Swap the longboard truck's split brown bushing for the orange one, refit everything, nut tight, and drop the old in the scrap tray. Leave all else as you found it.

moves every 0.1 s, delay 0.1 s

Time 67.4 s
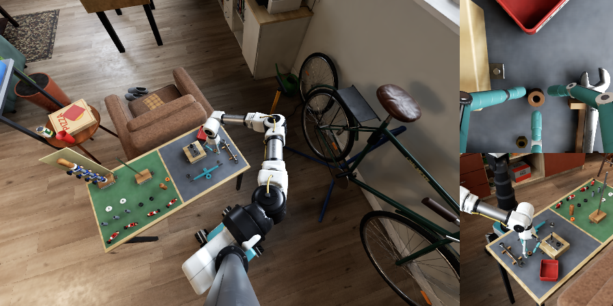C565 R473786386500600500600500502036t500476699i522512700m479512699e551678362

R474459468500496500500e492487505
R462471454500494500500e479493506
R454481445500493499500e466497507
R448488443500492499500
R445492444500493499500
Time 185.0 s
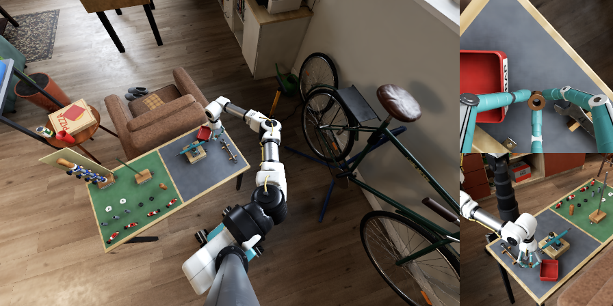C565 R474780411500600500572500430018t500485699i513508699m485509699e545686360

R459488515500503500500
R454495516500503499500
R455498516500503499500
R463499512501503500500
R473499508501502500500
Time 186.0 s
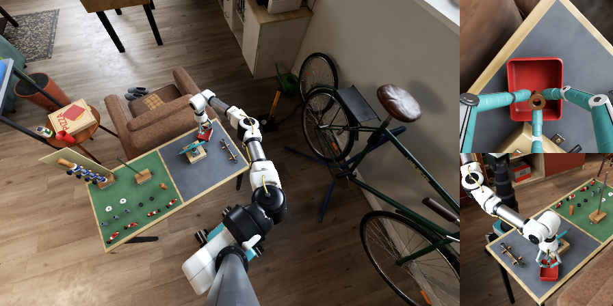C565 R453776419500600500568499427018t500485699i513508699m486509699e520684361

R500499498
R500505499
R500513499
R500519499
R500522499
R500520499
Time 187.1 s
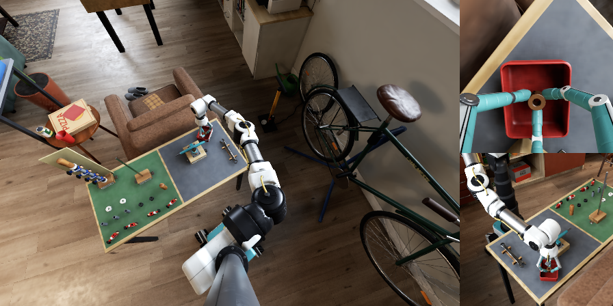C565 R453786419500600500568500427018t500485699i513508699m486509699e515688359

hold
Rt500508498i488493496m512493496
Rt500499500i500500501m501500500
Ri501500500m499500500
Rt500499500i501501500m499501500
Rt500499500i501501499m499501500
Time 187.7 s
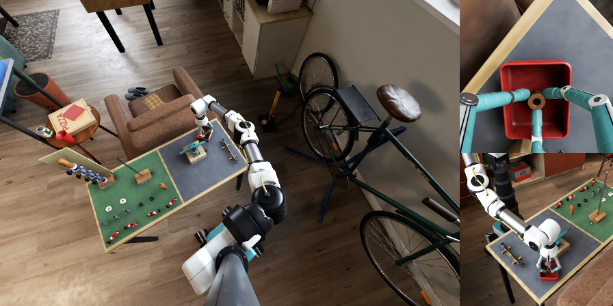C565 R453786419500600500568500427021t500483699i514508700m485510699e515688359

Rt500498500i502501500m498501500
Rt500495500i504502500m496502500
Ri504502500m497501500
Rm499500500
hold
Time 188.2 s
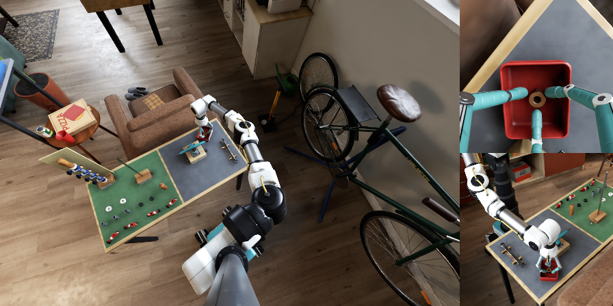C565 R453786419500600500568500427031t500478699i519511700m480512700e515688359

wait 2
R500493498
R500485498
R500473499
R500461499
R501451497501500501500
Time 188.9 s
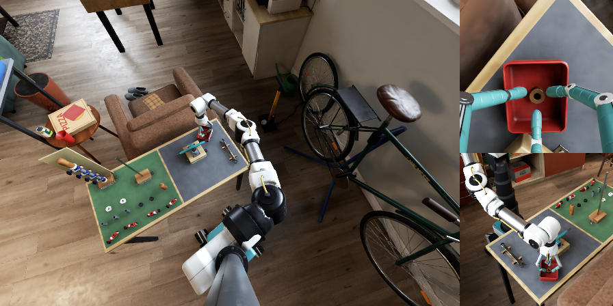C565 R453781420500600500568500427032t500478699i520511700m480511700e517687360

R502444494503500502500
R505444489508500504500
R509450482514500507500
R513457475519500510500
R517464468523500513500
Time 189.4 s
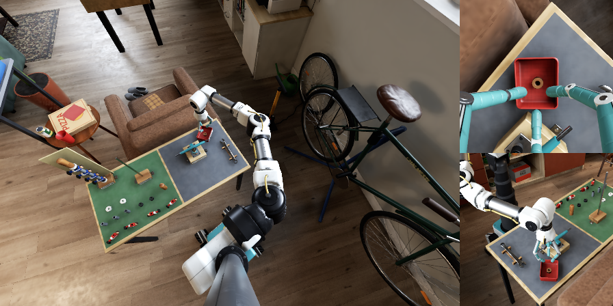C565 R455762417495599510568511427032t500478699i520511700m480511700e531679363

R518468463526500515500
R517472462526500515500
R514476465524499514500
R510481472519499511500
R507486479513499508500
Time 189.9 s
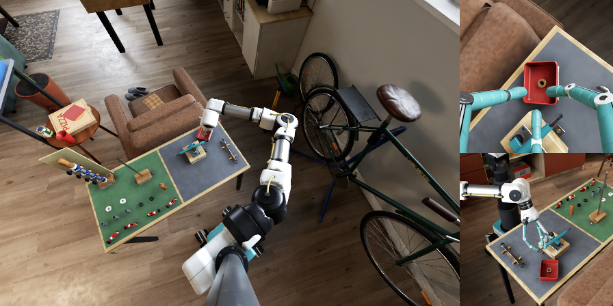C565 R459750408478587543562547437032t500478699i520511700m480511700e560675360

hold
R501495493503500502500
hold
hold
hold
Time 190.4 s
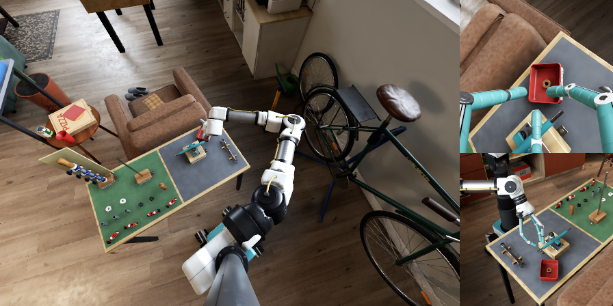C565 R460747405473582550559555442032t500478699i520511700m480511700e567674358

hold
hold
hold
hold
hold
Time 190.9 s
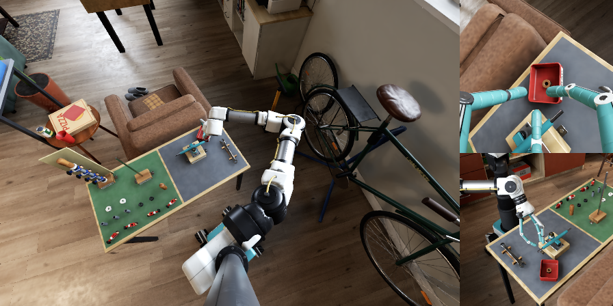C565 R461747404473582550559555442032t500478699i520511700m480511700e567674358

hold
hold
hold
hold
hold
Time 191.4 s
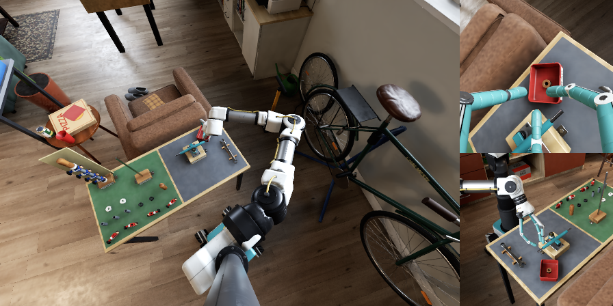C565 R461747404473582550559555442032t500478699i520511700m480511700e567674358

done
